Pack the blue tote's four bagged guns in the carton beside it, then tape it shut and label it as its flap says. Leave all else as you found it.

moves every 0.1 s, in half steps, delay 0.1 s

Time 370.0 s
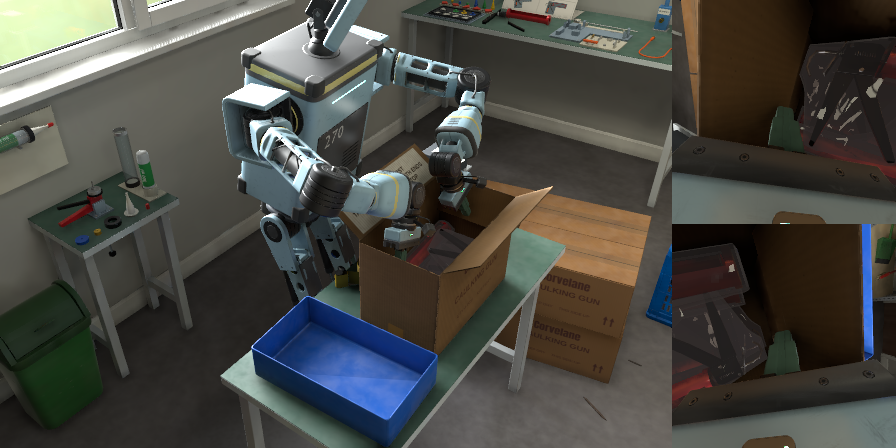C535 R532769581489590459445460427000e489686554 L586770653537590522445540427000e593695708

R538438552525498477500 L457432446467502520500
R532434545525498477500 L466424458467502520500
R525424531527498477500 L481412473467500520500
R513414515525500477500e441464477 L494400490471500517500
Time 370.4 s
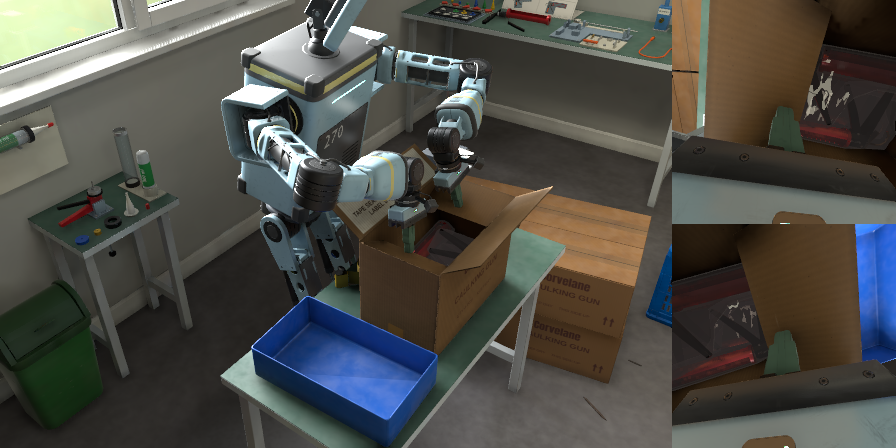C535 R539755591506597476440484421000e485681552 L578755643524597498440513421000e595690712

R500406502521500479500 L504396508477502515500
R492402490517500485500 L511394520482502511500
R485406481512500489500 L515398525486500509500
R487408473510500490500 L499406518490500508500
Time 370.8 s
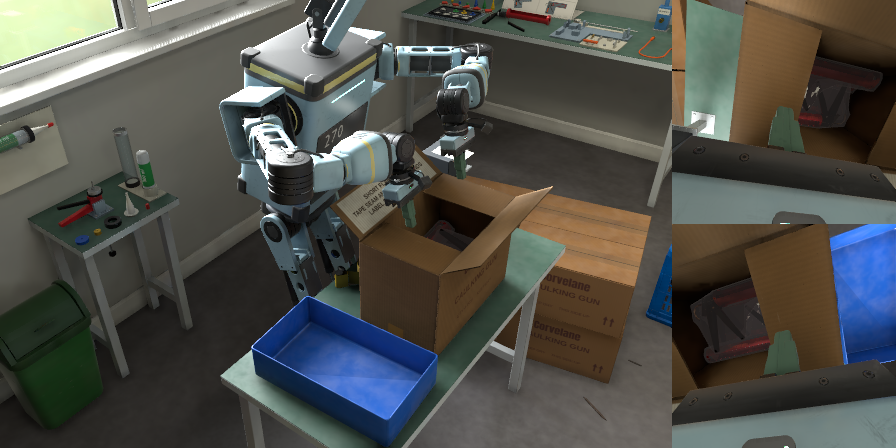C535 R539735591519598490440504420000e471673548 L579732645514597482440494420000e598682725

R492410466508500490500 L462424508494500510500e498462510
R514428455506500490500 L426450495499502512500e497470478
R545456442500502490500e492486500 L401476485503502514500e494482452
R569478433497502488500e514494503 L393494479505502514500e491490434
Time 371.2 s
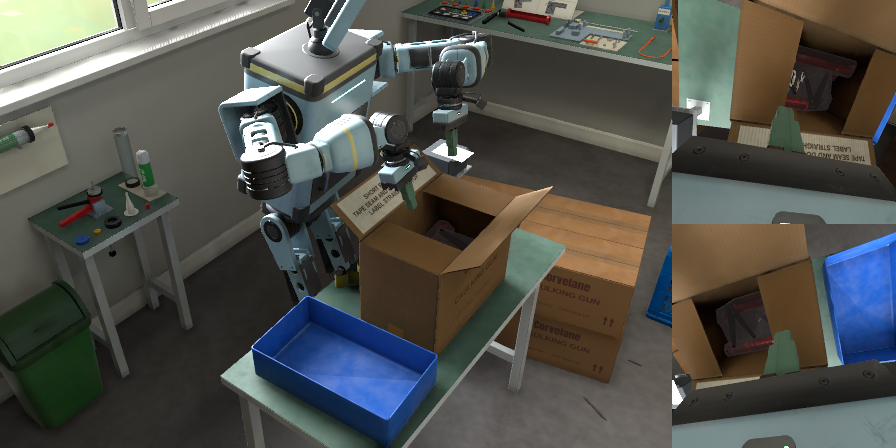C535 R540718583527596495440513421000e459669546 L569718646506597478440486421000e597674729

R579486432495502488500e526500505 L391494477505502512500
R577494432493502488500e530506505 L389496479505502512500
R579492432493502486500e532504507 L387494479505502512500
R577492430493502486500e534504506 L389494479505502514500
